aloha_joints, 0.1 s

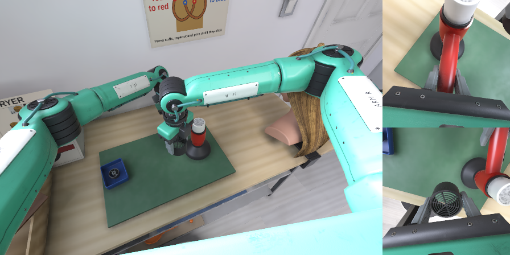R joints 90 23 -98 111 -93 82 -135, 482 -20 177, 0 1 -100, 68 -73 0, 60. L joints 78 6 -93 51 -61 85 78, 639 -43 107, -46 -35 -82, -61 79 1, 31. Torso joints 630. Base. Head -9 49. Camera 133 -12 667, 64 -10 -76, -15 -99 0
[1.360, 0.111, -1.631, 0.885, -1.072, 1.480, 1.364, 0.28, 1.574, 0.397, -1.715, 1.937, -1.623, 1.431, -2.349, 0.55, 0.630, 0.000, 0.000, 0.000, -0.151, 0.859]

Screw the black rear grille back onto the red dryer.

[1.359, 0.110, -1.630, 0.883, -1.070, 1.482, 1.363, 0.00, 1.634, 0.453, -1.665, 1.918, -1.541, 1.486, -2.498, 0.50, 0.630, 0.000, 0.000, 0.000, -0.151, 0.859]
